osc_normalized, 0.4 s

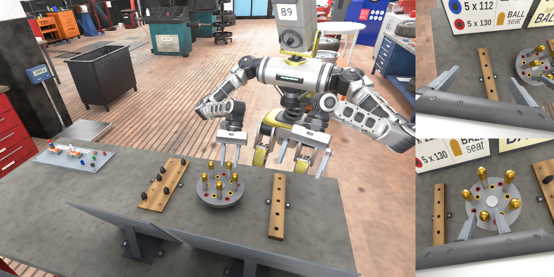R 533 -61 118, 58 19 -79, 32 -95 0, 38. L 507 171 185, 57 -6 -82, -11 -99 0, 110. Base. Camera 1109 260 680, -67 -48 -56, -55 83 -5

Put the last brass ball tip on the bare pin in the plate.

[-0.016, -0.041, 0.206, 0.000, 0.000, -0.028, 0.32, 0.000, 0.000, 0.000, 0.000, 0.000, 0.000, -1.00, 0.000, 0.000, 0.000]
